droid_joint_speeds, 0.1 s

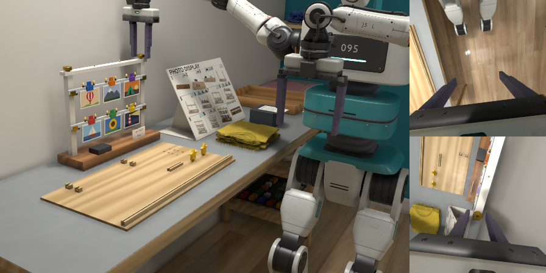R joints 31 122 -45 60 -62 95 -55, 164 -752 329, 0 -2 -100, 11 -99 2, 48. L joints 103 11 -86 85 103 -97 76, 440 -5 262, 0 0 -100, 0 100 0, 128. Torso joints 341. Base. Camera 1472 332 574, -81 -49 -31, -53 85 3

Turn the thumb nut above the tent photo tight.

[0.21, -0.05, 0.03, 0.13, -0.24, 0.02, -1.73, 0.63, 0.00, 0.00, 0.00, 0.00, 0.00, 0.00, 0.00, 0.00, 0.000, 0.000, 0.000, 0.00]
